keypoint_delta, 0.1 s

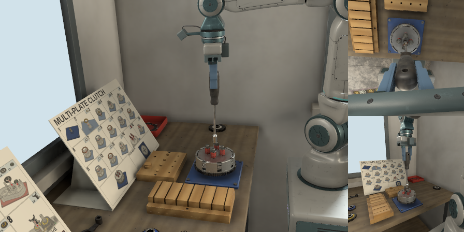R 102 281 1002, 1 100 0, 12 0 99, 31. Base. Camera 1402, -2 35 94, 100 6 0

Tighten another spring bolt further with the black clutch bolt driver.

R502500506523500515479500489 B500500500
